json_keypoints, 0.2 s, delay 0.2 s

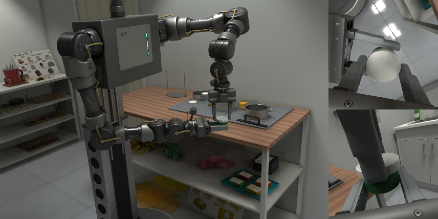R 476 136 930, 80 60 0, 60 -80 0, 45. L 468 131 966, 0 0 -100, 79 61 0, 53. Base. Camera 1043 -1014 1438, -58 75 -32, 80 59 -7
{"right": {"points": [380.0, 63.9, 930.1, 455.9, 162.2, 930.1, 495.1, 110.8, 930.0]}, "left": {"points": [467.3, 131.5, 1086.2, 496.3, 153.0, 966.1, 438.7, 108.9, 966.2]}, "base": [0.0, 0.0, 0.000]}

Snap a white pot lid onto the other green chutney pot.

{"right": {"points": [379.9, 64.1, 931.6, 457.5, 160.4, 932.1, 493.4, 113.1, 931.9]}, "left": {"points": [466.6, 131.8, 1070.7, 491.2, 149.8, 950.7, 442.9, 112.8, 950.7]}, "base": [0.2, 0.0, 0.000]}
